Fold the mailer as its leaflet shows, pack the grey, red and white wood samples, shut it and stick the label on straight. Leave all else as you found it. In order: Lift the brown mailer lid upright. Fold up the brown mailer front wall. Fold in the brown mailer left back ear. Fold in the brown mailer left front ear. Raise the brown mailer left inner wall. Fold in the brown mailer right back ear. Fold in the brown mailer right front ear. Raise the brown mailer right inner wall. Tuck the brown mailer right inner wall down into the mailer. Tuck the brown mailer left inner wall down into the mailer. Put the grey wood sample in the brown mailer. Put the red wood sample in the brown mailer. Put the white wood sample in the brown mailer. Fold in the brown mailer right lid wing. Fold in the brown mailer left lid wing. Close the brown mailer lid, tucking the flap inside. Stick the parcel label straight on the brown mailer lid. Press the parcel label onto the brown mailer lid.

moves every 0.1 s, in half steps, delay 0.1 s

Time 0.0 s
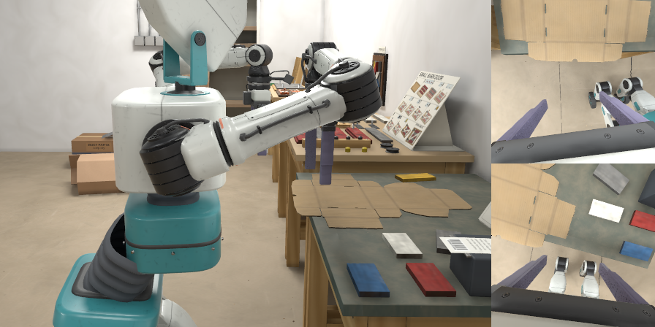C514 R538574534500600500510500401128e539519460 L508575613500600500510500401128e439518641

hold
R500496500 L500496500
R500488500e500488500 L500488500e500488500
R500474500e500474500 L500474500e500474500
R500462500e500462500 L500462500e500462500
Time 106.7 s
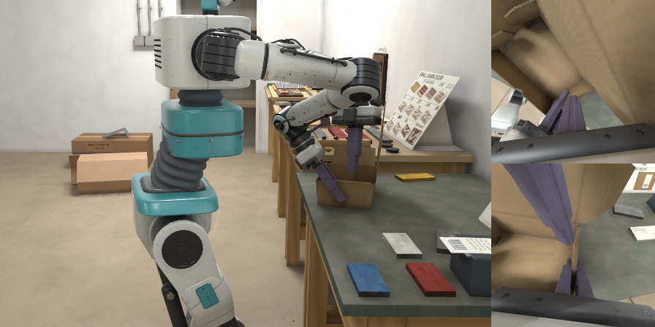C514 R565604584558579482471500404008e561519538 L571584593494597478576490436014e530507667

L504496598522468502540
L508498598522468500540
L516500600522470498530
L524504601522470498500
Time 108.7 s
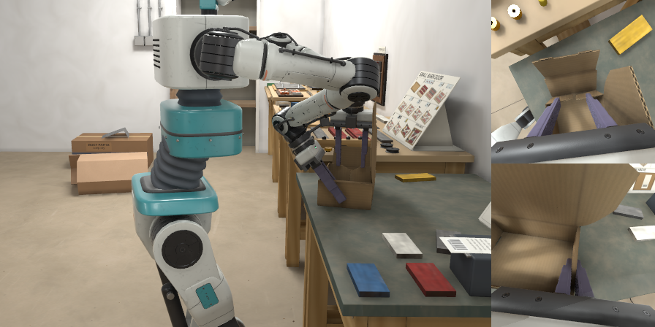C514 R565604584559579482471500404008e561519538 L581593636504599511595499468063e525504678

R508528498
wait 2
L496480492496506502460
L496446484494512504460
L499446472492522502460
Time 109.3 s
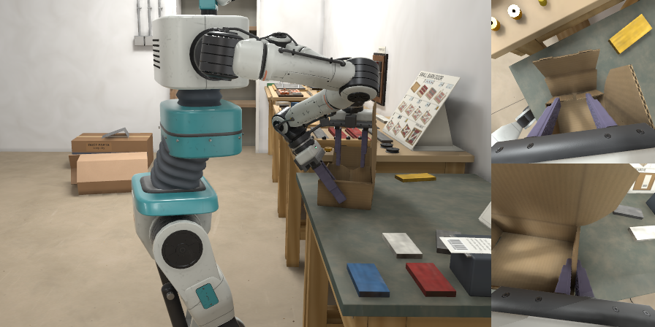C514 R565605584559579482471500404009e561520538 L580587635503600508593500464063e525502679

L495474462490532504500
L493490458490536504460
L493494456488536504469
L493496456488536504500
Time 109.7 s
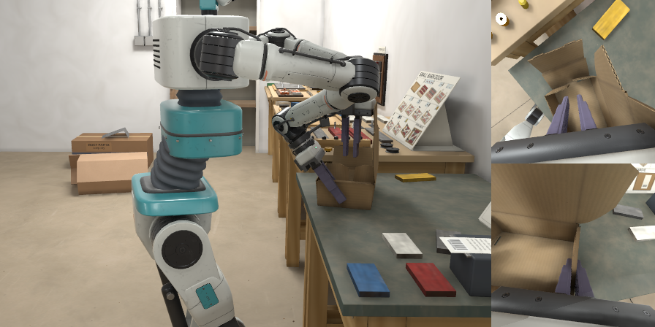C514 R565605584559579482471500404008e561520538 L578583627503600501583499445003e525501679

L493498458488536504500
L493498456488536504500e506500488
L493500454488536504500e508500484
L495500452490536500500e510510482
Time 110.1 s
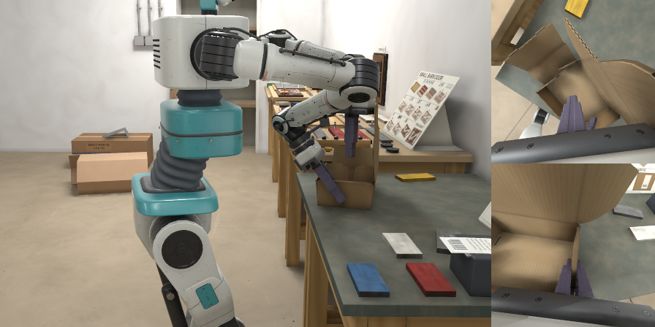C514 R565605584559579482471500404008e561520538 L575582616498600491563494422000e526502676

L495502450490534498500
L495504446488534498500
L495504444488536498500
L495506442488536498500
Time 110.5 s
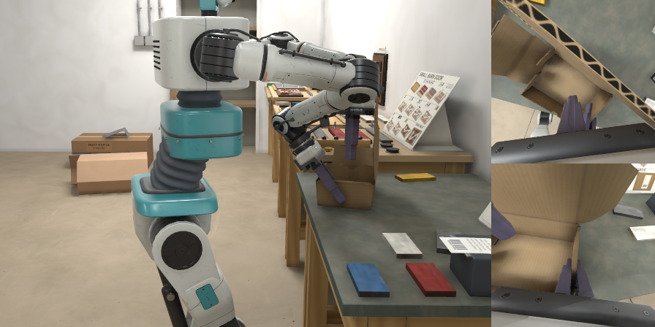C514 R565605584559579482471500404008e561520538 L574582606497599485543487410000e528505672

L495508442488536496500
L495506442488536496500
L495506444488534496500
L495510446488532496500
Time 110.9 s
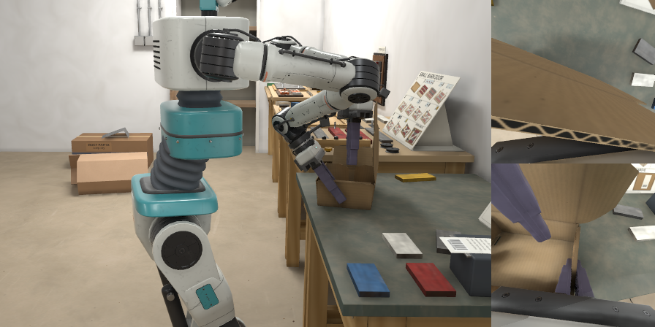C514 R565605584559579482471500404008e561520538 L572583594494597477516478404000e530509667

L495516450490528498500
R506518498 L497528462494518498500
R506512498 L497538476496508500500
R506510498 L500540490498502500500
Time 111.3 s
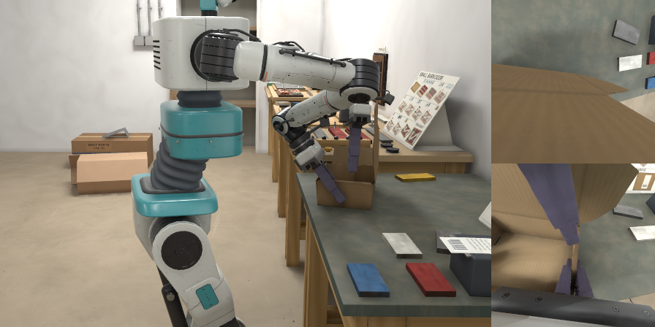C514 R565605584559579482471500404008e561520538 L570587584492596473499472404000e531514661

L500534496
L502530498
L502538500
R502510500502500510500 L502546500
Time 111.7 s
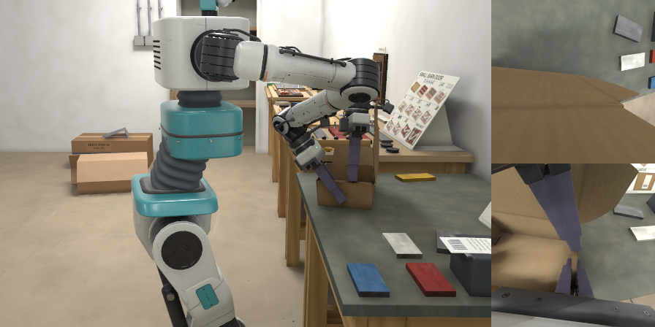C514 R566605584559579482471500404008e561520537 L570591583492595471498471404000e531516661

R500512500504500518500 L502552500
R498512500507500524500 L502554500
R498512500507500526500 L500554500504500500500
R502510500502500512500
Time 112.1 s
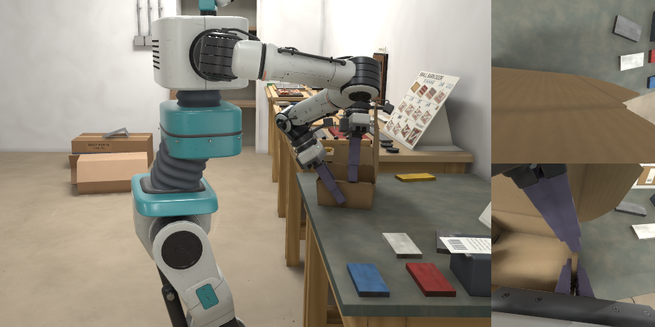C514 R565605584551585485471501404009e562518532 L570591583491595471498470405000e531516661

R506506498498500496500
R510504498494500486500
R510502498492500478500
R510502498
